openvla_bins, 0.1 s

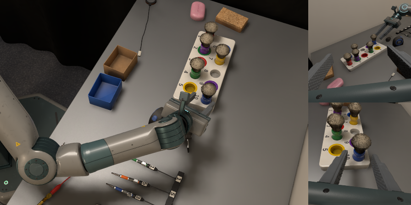R 151 -4 1222, 43 -32 84, 85 46 -26, 56. L -34 -489 1285, 61 78 -16, -78 54 -32, 128. Camera 1107, 2 -53 -85

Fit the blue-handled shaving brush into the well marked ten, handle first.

123 130 113 128 128 128 112 128 128 128 128 128 128 255
